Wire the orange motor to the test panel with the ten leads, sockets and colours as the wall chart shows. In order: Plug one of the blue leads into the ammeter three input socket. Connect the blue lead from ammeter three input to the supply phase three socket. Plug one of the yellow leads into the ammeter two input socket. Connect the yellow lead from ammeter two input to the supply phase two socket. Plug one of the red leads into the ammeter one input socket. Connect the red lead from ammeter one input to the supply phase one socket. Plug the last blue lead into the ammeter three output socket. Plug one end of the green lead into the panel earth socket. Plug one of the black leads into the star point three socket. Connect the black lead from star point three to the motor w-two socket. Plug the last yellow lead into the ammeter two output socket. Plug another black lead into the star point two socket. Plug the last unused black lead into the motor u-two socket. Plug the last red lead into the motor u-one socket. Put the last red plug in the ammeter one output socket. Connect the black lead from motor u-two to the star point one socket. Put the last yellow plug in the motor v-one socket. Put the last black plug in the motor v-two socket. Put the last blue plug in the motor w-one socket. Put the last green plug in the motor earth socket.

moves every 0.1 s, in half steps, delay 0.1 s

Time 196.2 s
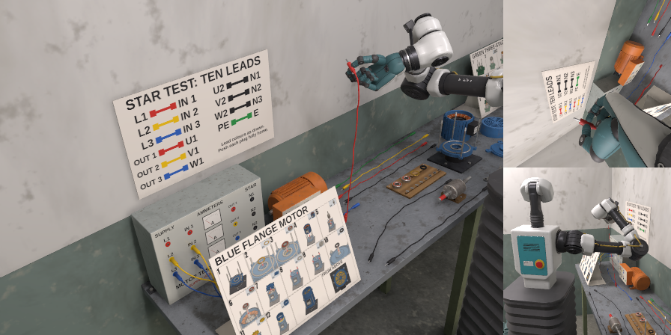C532 R553609542407475471464582545000t518538606i519557607m507545563r490543556l478542551e622647600

hold
hold
hold
hold
hold
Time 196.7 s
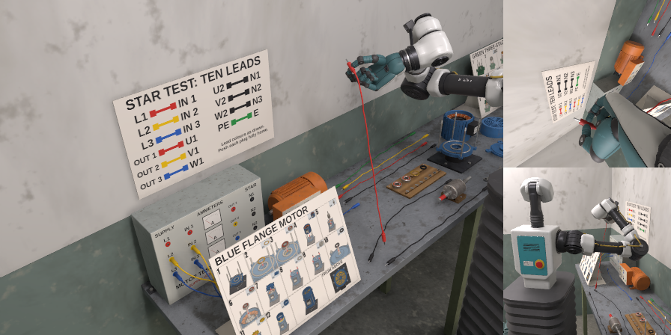C532 R553609542407475471464582545000t518538606i519557607m507545563r490543556l478542551e622647600

hold
hold
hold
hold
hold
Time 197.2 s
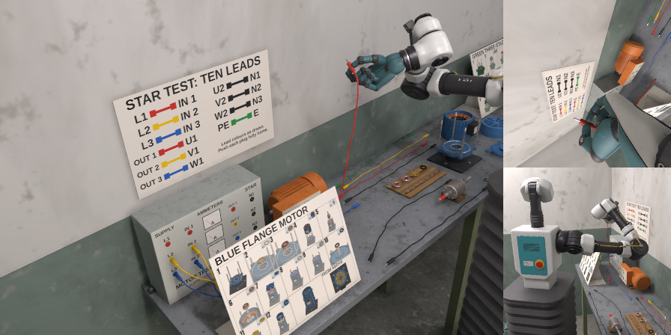C532 R553609542407475471464582545000t518538606i519557607m507545563r490543556l478542551e622647600

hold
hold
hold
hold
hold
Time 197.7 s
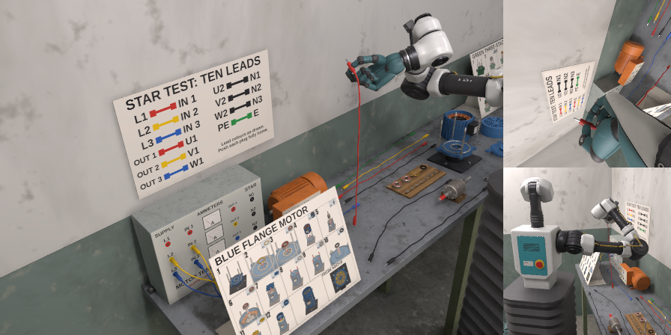C532 R553609542407475471464582545000t518538606i519557607m507545563r490543556l478542551e622647600

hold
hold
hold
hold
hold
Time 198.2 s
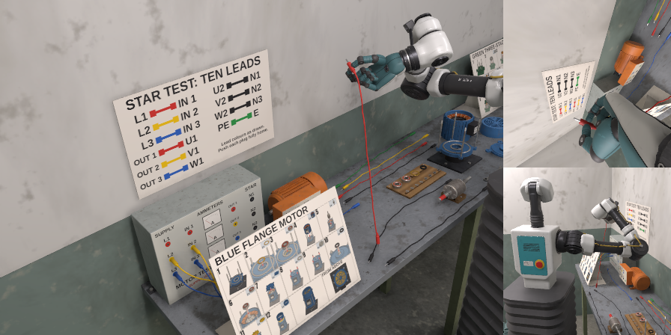C532 R553609542407475471464582545000t518538606i519557607m507545563r490543556l478542551e622647600

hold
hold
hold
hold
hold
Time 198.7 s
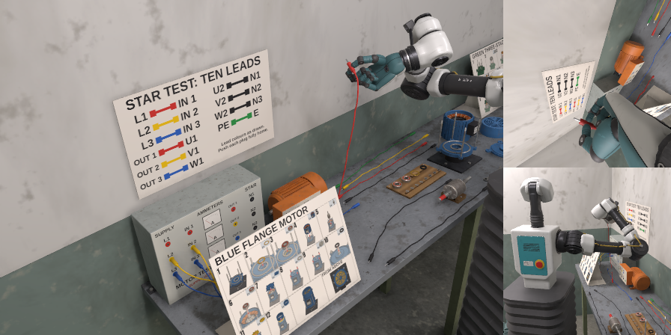C532 R553609542407475471464582545000t518538606i519557607m507545563r490543556l478542551e622647600

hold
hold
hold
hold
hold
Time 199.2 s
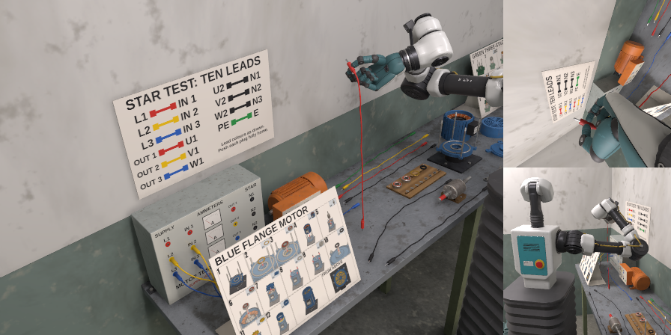C532 R553609542407475471464582545000t518538606i519557607m507545563r490543556l478542551e622647600

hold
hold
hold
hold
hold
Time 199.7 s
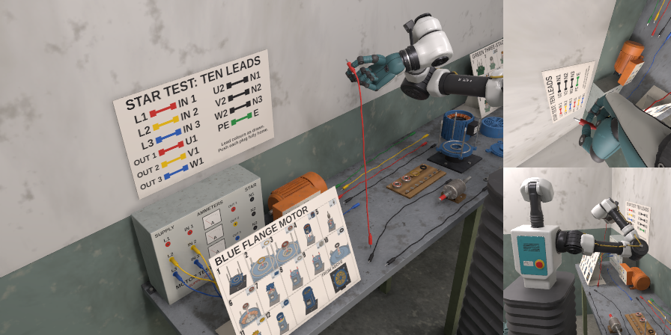C532 R553609542407475471464582545000t518538606i519557607m507545563r490543556l478542551e622647600

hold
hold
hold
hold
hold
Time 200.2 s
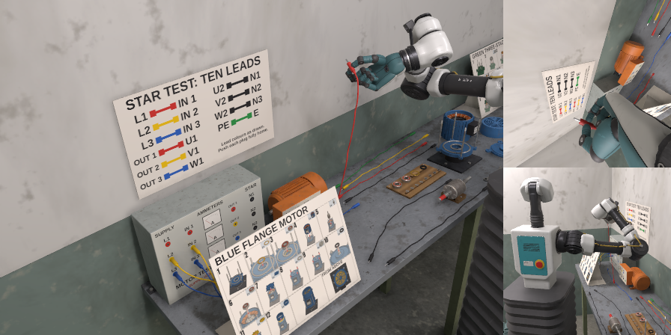C532 R553609542407475471464582545000t518538606i519557607m507545563r490543556l478542551e622647600

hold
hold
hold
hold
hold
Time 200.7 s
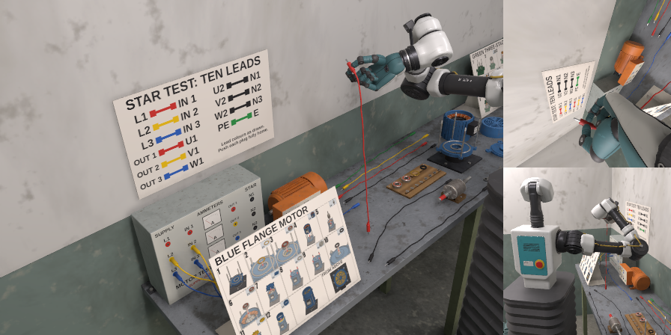C532 R553609542407475471464582545000t518538606i519557607m507545563r490543556l478542551e622647600

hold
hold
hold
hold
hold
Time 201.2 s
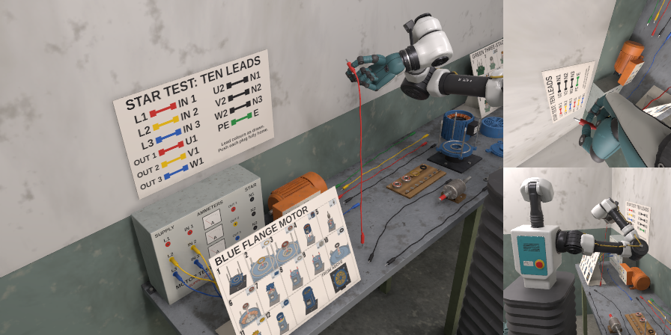C532 R553609542407475471464582545000t518538606i519557607m507545563r490543556l478542551e622647600

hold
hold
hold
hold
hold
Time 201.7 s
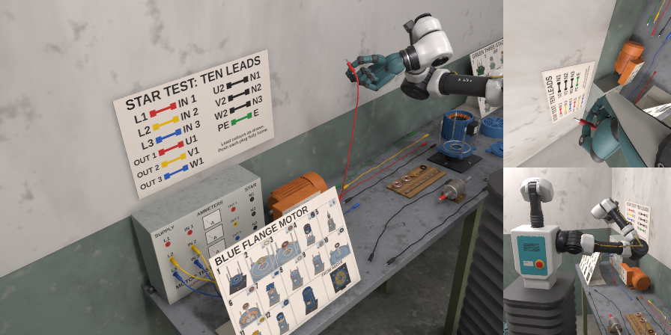C532 R553609542407475471464582545000t518538606i519557607m507545563r490543556l478542551e622647600

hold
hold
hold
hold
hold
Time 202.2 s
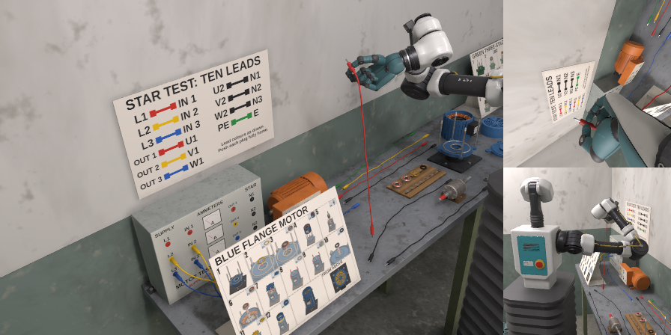C532 R553609542407475471464582545000t518538606i519557607m507545563r490543556l478542551e622647600

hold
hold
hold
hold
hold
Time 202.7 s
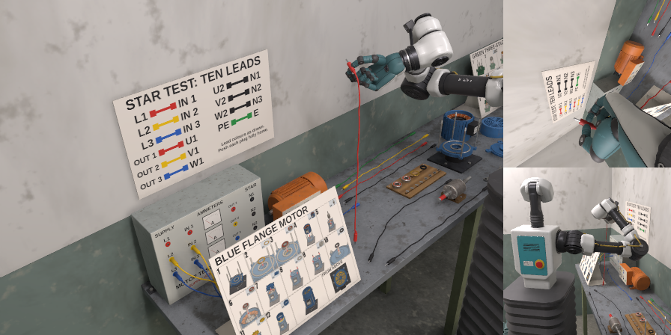C532 R553609542407475471464582545000t518538606i519557607m507545563r490543556l478542551e622647600

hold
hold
Rt499507497i502490493
hold
hold
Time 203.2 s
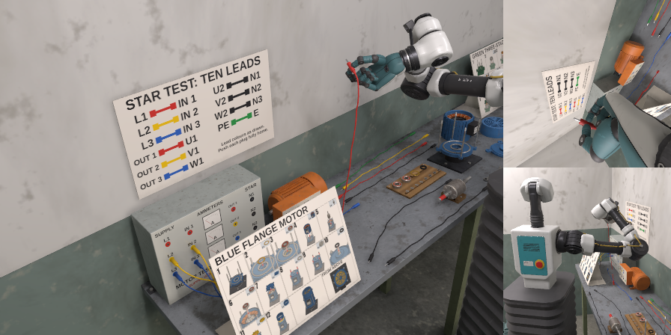C532 R553609542407475471464582545000t518538606i519557607m507545563r490543556l478542551e622647600

hold
hold
hold
hold
hold
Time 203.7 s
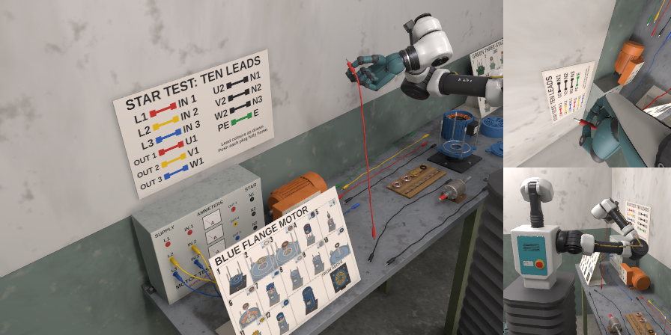C532 R553609542407475471464582545000t518538606i518557607m507545563r490543556l478542551e622647600

hold
hold
hold
hold
R501500494
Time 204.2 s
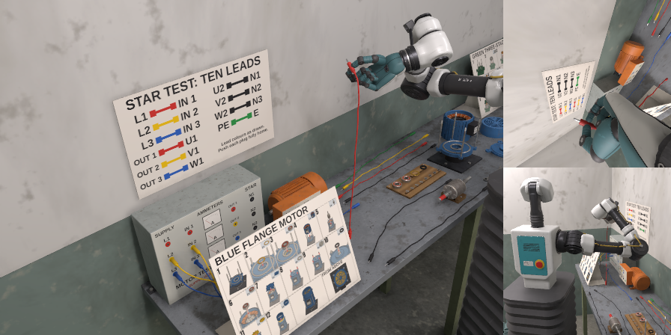C532 R553609542407475471464582545000t518538606i518557607m507545563r490543556l478542551e622647600

R501504494500500498500
R499510494501498494500
R500514492500498492500
R498522491500498490500
R496530489501498486500
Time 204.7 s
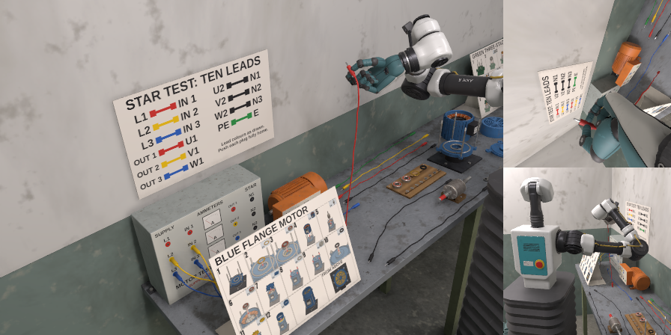C532 R553612541407478471466583545000t518538606i518557607m507545563r490543556l478542551e623647600

R495538487499498484500
R489544485498498481500
R479550481498496481500
R471556480496496481500
R462560478494496480500
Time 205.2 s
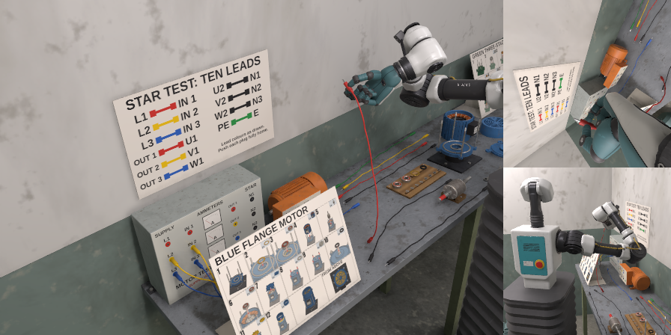C532 R550624538405492468478587543000t518538606i518557607m507545563r490543556l478542551e620653596

R452566476494496480500
R444570474491498482500
R440574475491498482500
R437578477492498480500t500508497i502489493
R439582479492500480500t501510495i503487491
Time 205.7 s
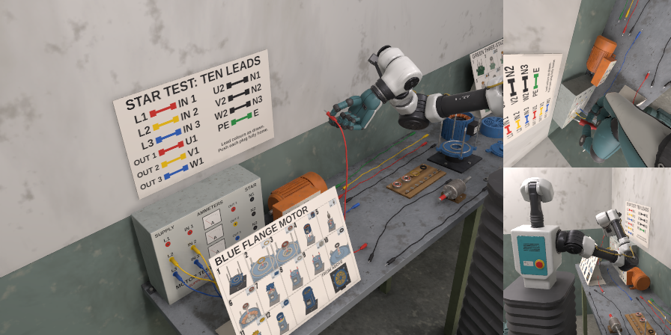C532 R537642533406505466492593537000t518538606i518557607m507545563r490543556l478542551e616668584

R442582482492502480500t501512494i503486490
R446584485494502480500t501514492i504484488
R449586490494502480500t501516491i504483487
R452588494494504480500t501518489i504481485
R456590497496504481500
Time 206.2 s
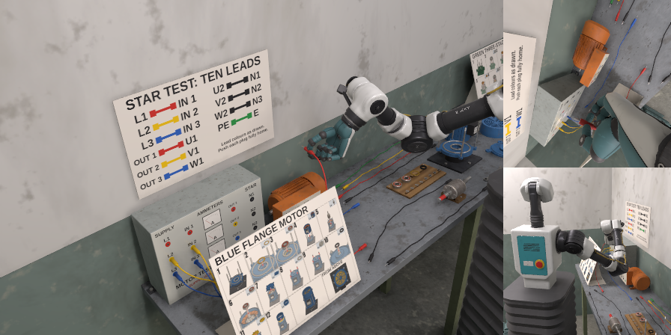C532 R521666529408520466510595530000t518538606i518557607m507545563r490543556l478542551e613680570

R458590497498504481500
R464584499499504484500
R467576499499504485500
R473566501501504486500
R477556501500504488500
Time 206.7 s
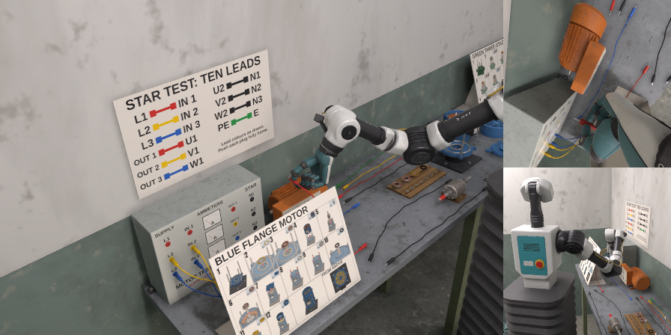C532 R510690529411534468526593527000t518538606i519557607m507545563r490543556l478542551e612684561

R484544501500502492500
R488534500501502494500t501516491i504483487
R494520499501502496500t500512494i503486490m500501499l500501499
R498510500t499507497i502490493
R502502498500500498500
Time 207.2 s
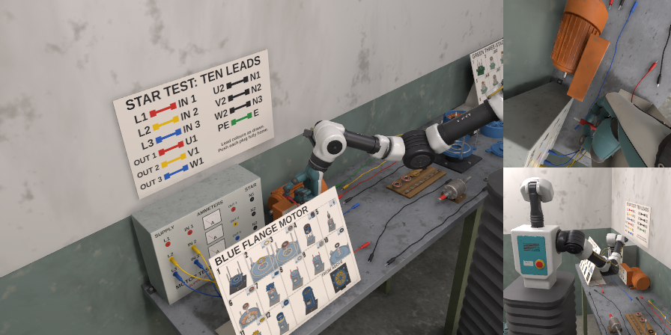C532 R505702530414541470534590527000t518538606i518557607m507545563r490543556l478542551e610684556

R502500498
R502496498t500507497
hold
hold
hold
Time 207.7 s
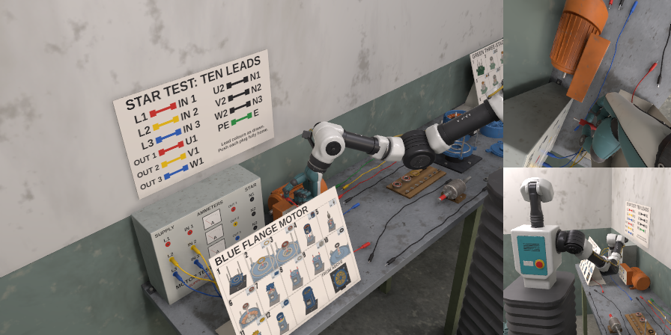C532 R505703530414542470534590527000t518538606i518557607m507546562r490543555l478542550e610684555

hold
R504496501
hold
R504496501
hold
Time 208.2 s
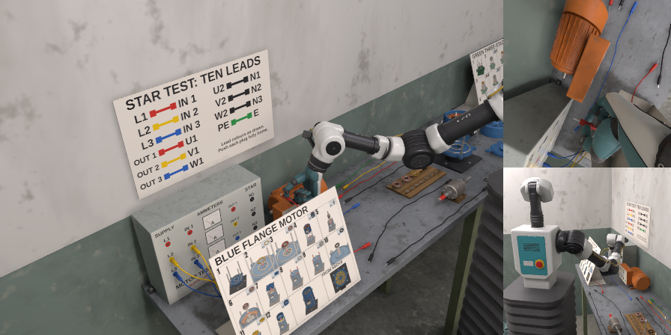C532 R505703530414542470534590527000t518538606i518557607m507546562r490543555l478542550e610684556

hold
hold
R506496501
R509496508 B502500503
R514496519500502500500 B504500507
R519496528500506500500 B506501510
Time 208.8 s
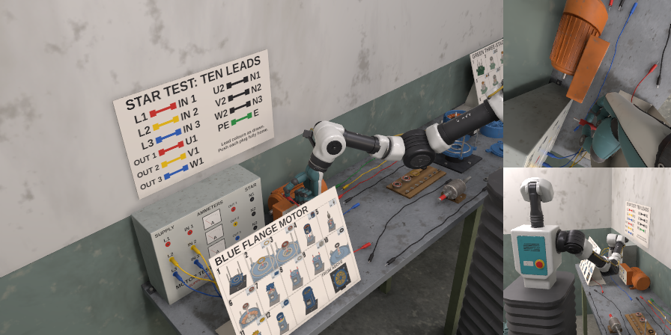C532 R506703530414541470534590527000t518538606i518557607m507546562r490543555l478542550e610684556

R523498535500506500500 B508501513
R530496545500506500500 B510501516
R533496550500506500500 B511502518
R535498556500508500500 B511502519
R541498559500510500500 B512502521
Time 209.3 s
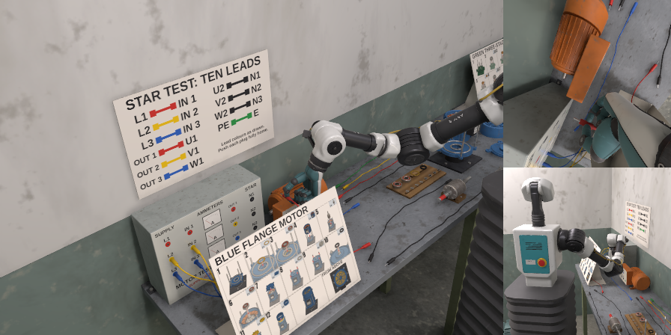C532 R506703530414542470534590527000t518538606i518557607m507546562r490543555l478542550e607685561

R542496564500510500500 B513502522
R542496564500508500500 B514502522
R542496564500508500500 B514501523
R539498561500508500500 B513501522
R537498559500508500500 B512502521
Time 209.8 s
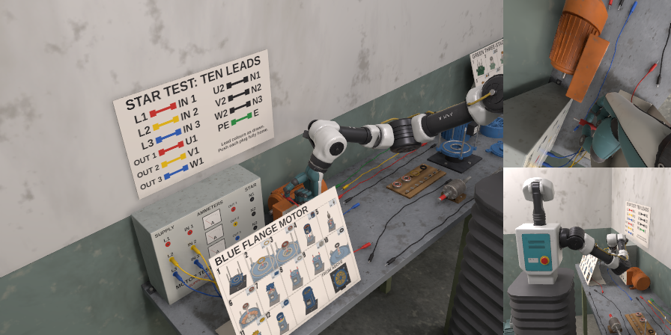C532 R506703530414541470534590527000t518538606i519557607m507546562r490543555l478542550e604680571

R536496552500508500500 B511502518
R534494546500506500500 B510501516
R527494538500504500500 B508501514
R522496533500504500500 B507501512
R516498522 B505501508
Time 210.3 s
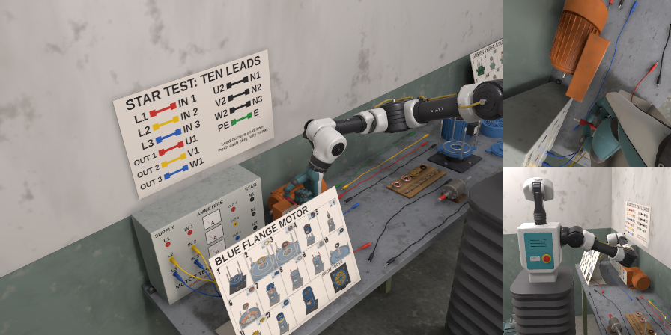C532 R506703529414541470534590527000t518538606i519557607m507546562r490543555l478542550e600667580

R510496510 B503500504
R505496503
hold
hold
hold
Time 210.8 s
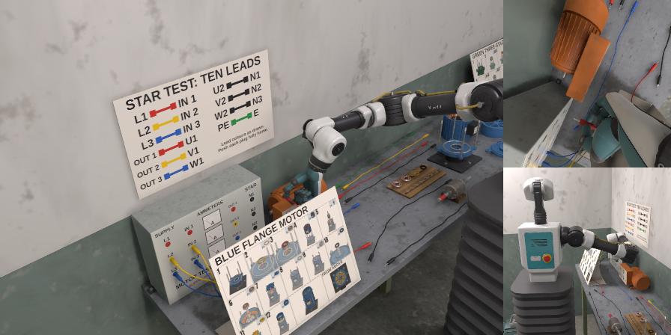C532 R505703530414541469534590527000t518538606i519557607m507546562r490543555l478542550e599662582

hold
hold
B501500500
B505501500
B512502500
B519504501
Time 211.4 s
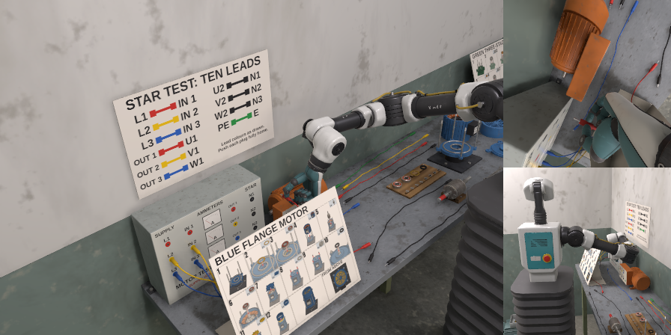C532 R505703529414541469534590527000t518538606i519557607m507546562r490543555l478542550e598662582

B526505501
B532506501
B538507501
B542508501
B546508501
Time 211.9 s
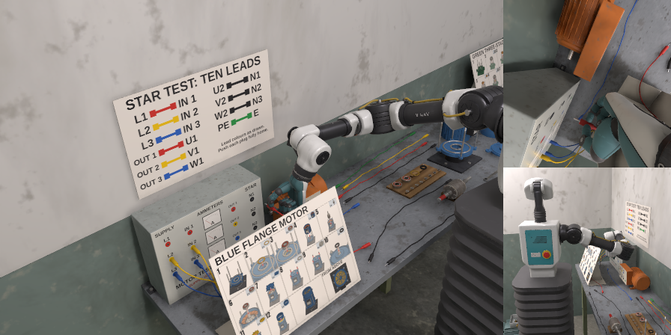C532 R491703518414541469534590527000t518538606i519557607m507546562r490543555l478542550e586662572

B549509501
B549509501
B550509502
B549509502
B548509501
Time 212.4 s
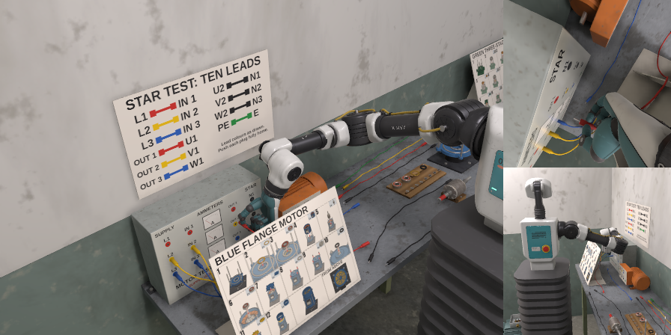C532 R471703500414541469534590527000t518538606i519557607m507546562r490543555l478542550e566662556

B544508501
B540508501
B535507501
B530505501
B524504501
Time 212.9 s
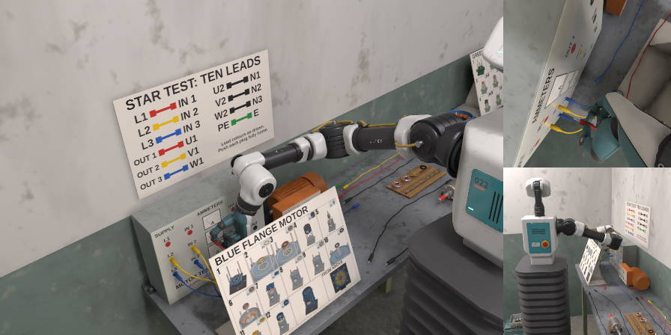C532 R453703485415541468534590527000t518538606i519557607m507546562r490543555l478542550e547661540

B517503500
B510502500
hold
hold
hold
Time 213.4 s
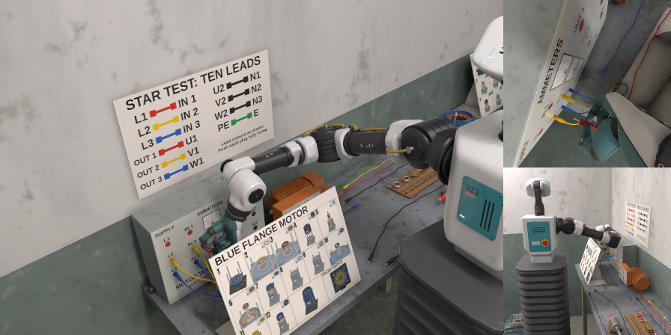C532 R448703481415541468534590527000t518538606i519557607m507546562r490543555l478542550e541661535

hold
hold
hold
hold
hold
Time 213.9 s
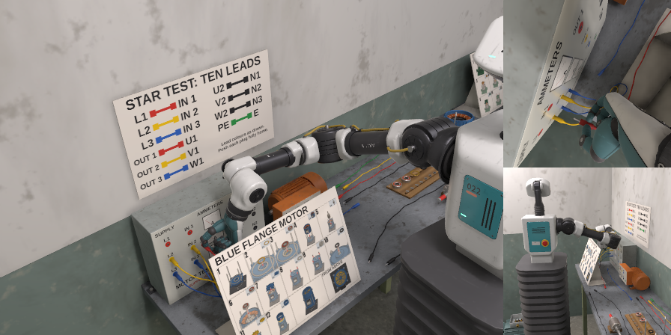C532 R448703481415541468534590527000t518538606i519557607m507546562r490543555l478542550e541662535

hold
R491496513500502498500
R479494524501502496500
R474494527501502496500
R479494524503502496500
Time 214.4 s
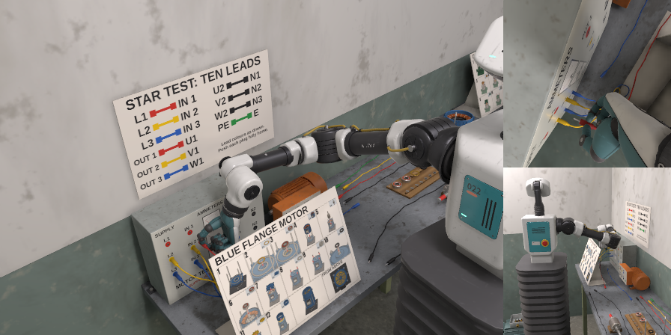C532 R445703484415543469535589527000t518538606i519557607m507546562r490543555l478542550e540662535

R484494519503504496500
R489496514
R492496509
R495496503
hold
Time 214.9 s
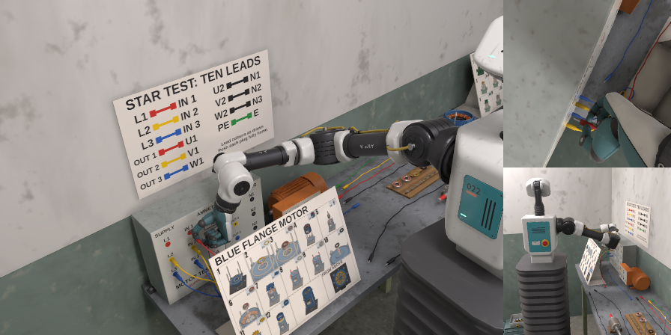C532 R442702489416545471538588528000t518538606i519557607m507546562r490543555l478542550e539662533

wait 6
R500498498
hold
hold
hold
hold
R500496502
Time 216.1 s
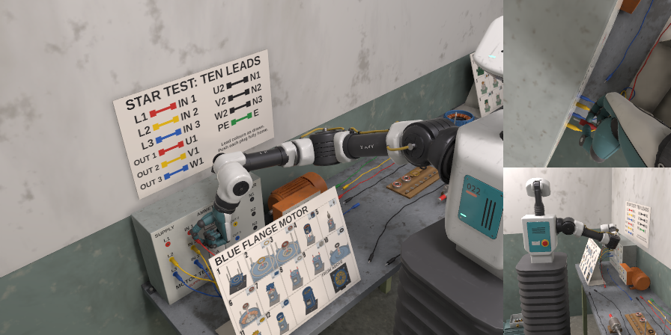C532 R441703489415545471538588528000t518538606i519557607m507546562r490543555l478542550e539663533

R497496504
R497496505
R497496505
R495496505
R495496505500500498500
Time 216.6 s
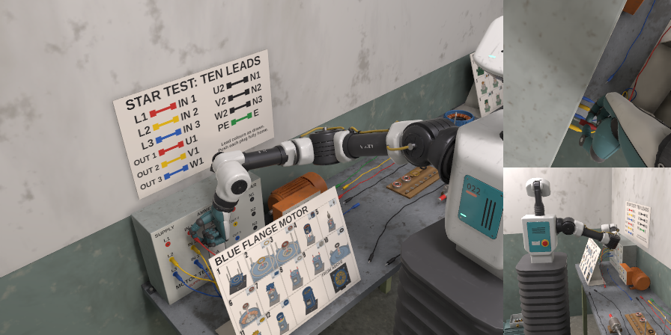C532 R440703491415545471538588528000t518538606i519557607m507546562r490543555l478542550e539662533

R497496504
R498496502
R498498502
Rt500509496i502489492m500499501l500499501
R500496502t501511494i503487491
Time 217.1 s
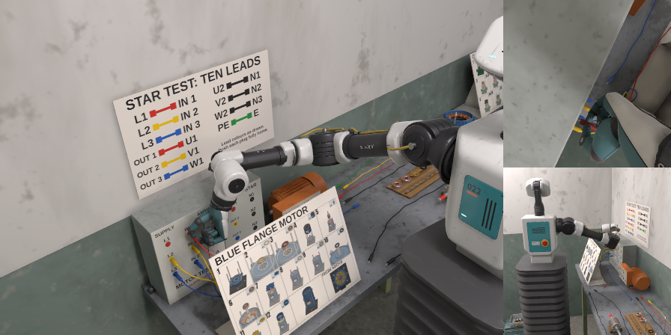C532 R439703491416546471539588528000t518538606i519557607m507546562r490543555l478542550e538663532

Rt501513493i503485489
Rt502515492i504484488
Rt502517490i504482486
Rt502518490i504481486
hold
hold
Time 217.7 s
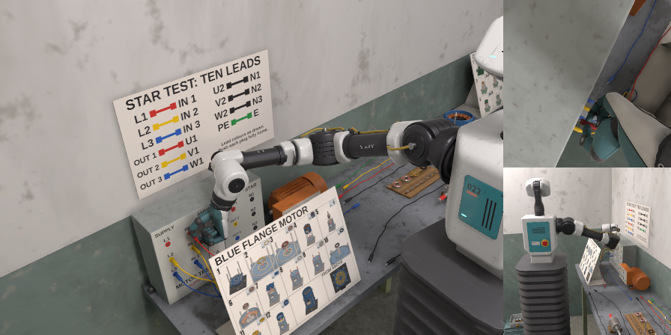C532 R439702492416546471539588527000t517538606i519557607m507545563r490543555l478542551e538663532

R497496504
R492496509
R489496512
R489496514
R486494518
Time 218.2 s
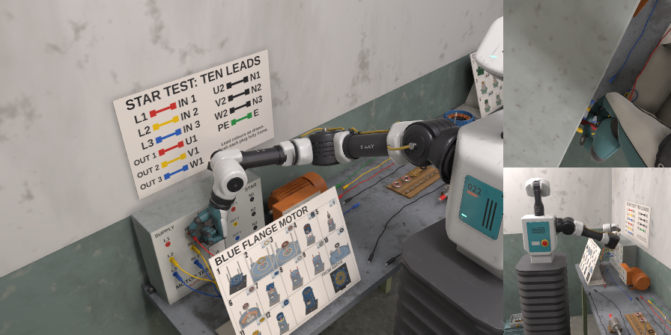C532 R439702492416546471539588527000t517539606i518558608m507545563r490543555l478542551e538663532

R484494519502500502500
hold
R487496514504500503500t505518488i504481487
hold
hold
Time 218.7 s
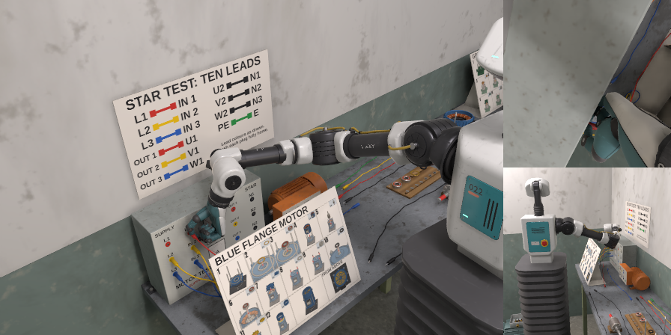C532 R437702494416545471538588527000t515539605i518558608m507545563r490543555l478542551e538662532

hold
hold
hold
R498496500
R506496491
R506496491
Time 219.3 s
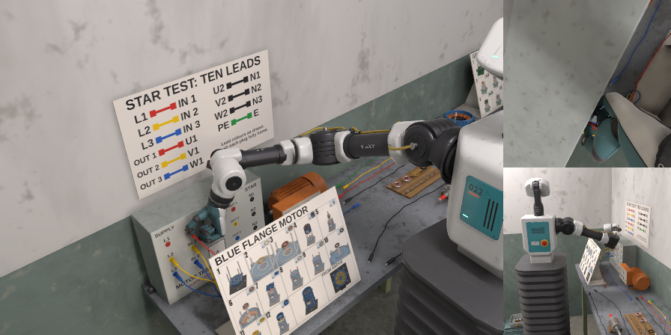C532 R438702494415545472538588528000t516539605i519558608m507545563r490543555l478542551e538662532

R506496493
hold
R503496495500498500500t503516489i503483488
R503496495t503513492i503486491m500501499l501500499
Rt503515490i503484489
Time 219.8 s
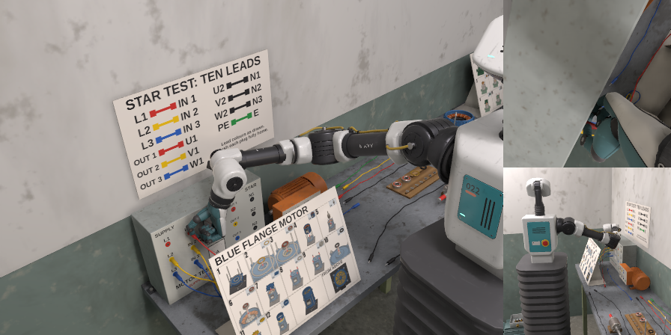C532 R438702494416545471538588528000t517539605i519558608m507545563r490543555l478542551e538662533

Rt503517489i504483488
Rt503518488i504482487
Rm500500501
R503496496t501510494i502490494
R500496498t499500500i499500500m500500499
R505496497t500498500i500502500m500500499
R514494491t500495502i499504500
R524492482t500492501i499507500m500499503r500499502l500499501
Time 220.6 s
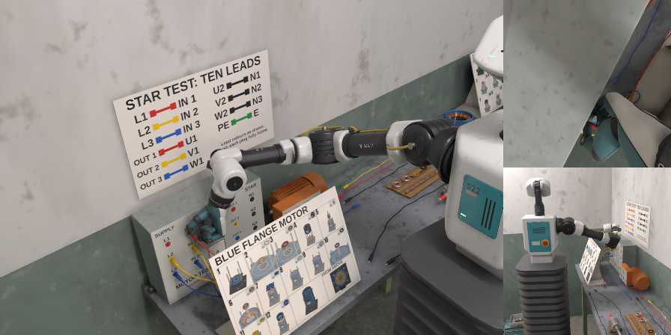C532 R438702494416545471537588528000t517538606i518559608m507546562r490543555l478542550e538662533

R533490476t500492501i499506500m500499506r500498506l500499503
R539492471i500503500r500499505l501498506
R539492469t501498500m500500506r500498504
R532492472m499500506r500499505l500499503
R525494477r500499505l500500502
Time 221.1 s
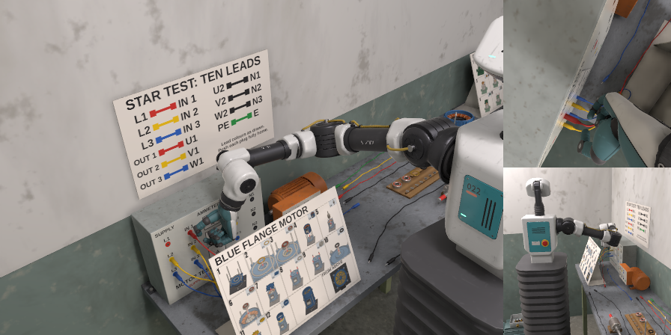C532 R446701488415545471537588528011t517529607i518565608m507544568r490541561l479539555e540657536

R518494481m500499504l500500502
R513496486m500500502
R508496491m500500501l500500502
Rm500500501
hold
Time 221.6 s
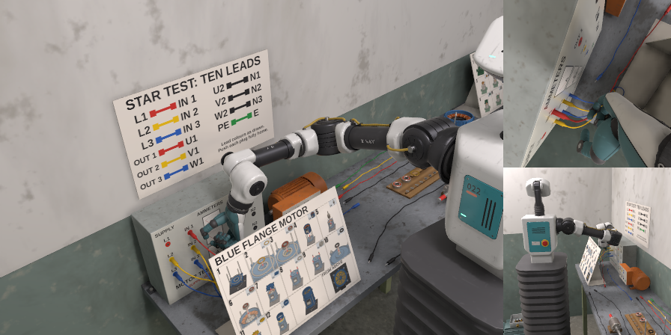C532 R450700484416545471537588528010t518529607i518565608m506544574r490540566l478539558e541656537

hold
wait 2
R509496504500500498500t500498500i500501500
R520496512503502495500
R530504521507506487500
R539516526509508477500
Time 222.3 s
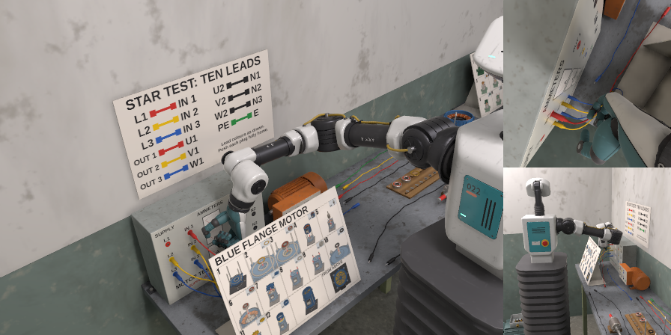C532 R452700485416547472539587529012t518528607i518566608m506544574r490540566l478539559e541653539

R543524529510510469500
R545526532513512468500
R546528534511512467500
R550530537511512466500
R551530539511512466500
